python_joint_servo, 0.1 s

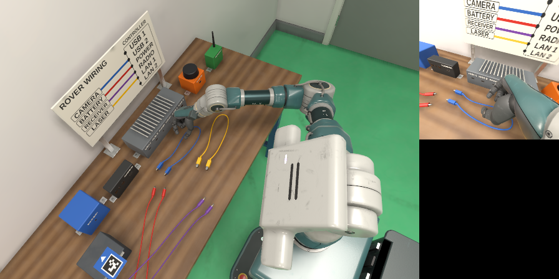R joints 29 59 -35 110 -121 51 -133, 547 -181 927, 2 47 -88, 100 -2 1, 12, tips 15 27 124, 15 66 125, 6 43 74, -10 40 66, -21 39 60. Torso joints 717. Base. Camera 112 139 1804, 33 -35 -88, -84 -53 -11
arm.servo_j([0.508, 1.023, -0.614, 1.916, -2.107, 0.898, -2.324])
arm.gripper.move(0.012)
arm.move_thumb(0.015, 0.027, 0.124)
arm.move_index(0.015, 0.066, 0.125)
arm.move_middle(0.006, 0.043, 0.074)
arm.move_ring(-0.010, 0.040, 0.066)
arm.move_little(-0.021, 0.039, 0.060)
torso.move(0.717)
base.move(0.000, 0.000, 0.000)

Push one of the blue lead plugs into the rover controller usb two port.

arm.servo_j([0.506, 1.025, -0.613, 1.916, -2.105, 0.896, -2.324])
arm.gripper.move(0.013)
arm.move_ring(-0.010, 0.041, 0.066)
arm.move_little(-0.021, 0.039, 0.059)
base.move(0.021, 0.038, 0.004)
